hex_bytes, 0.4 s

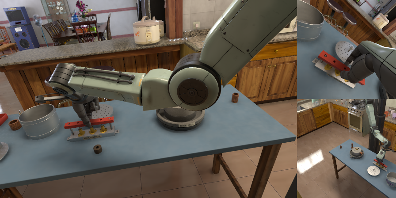R -274 399 570, 0 100 1, -11 -1 99, 8, tips 20 38 148, 21 76 150, 8 54 76, -13 52 67. Camera 479, -4 49 87, 100 9 0

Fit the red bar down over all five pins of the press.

7FF800881800800800FFF800800800800800800800800800800800800
